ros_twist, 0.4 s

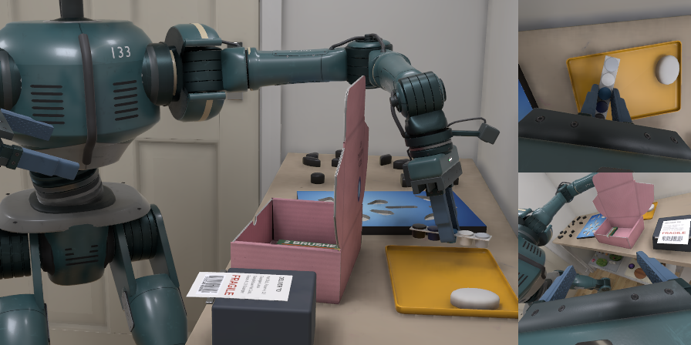R 439 -97 216, -19 91 -38, 97 11 -23, 110. L 510 461 59, 21 17 -96, 64 -77 0, 23. Base. Camera 1388 -214 411, -90 37 -24, 38 92 0

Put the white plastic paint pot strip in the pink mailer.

right_twist: {linear: {x: 0.000, y: 0.000, z: 0.000}, angular: {x: 0.00, y: 0.00, z: 0.00}}
right_gripper: {position: 0.110}
left_twist: {linear: {x: 0.099, y: -0.045, z: 0.192}, angular: {x: -0.03, y: -0.01, z: 0.07}}
left_gripper: {position: 0.020}
cmd_vel: {linear: {x: 0.000, y: 0.000}, angular: {z: 0.000}}
